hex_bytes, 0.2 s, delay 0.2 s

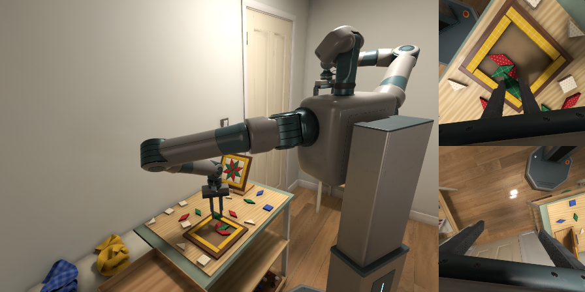R 630 231 1313, 0 100 0, -92 0 -39, 128. L -53 672 903, 0 100 0, -99 0 -12, 30. Base. Camera 763, -2 32 95, 100 6 0

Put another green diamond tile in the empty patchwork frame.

8038047FE8008008000008DE8028BC7FF7FD81ED87800800800
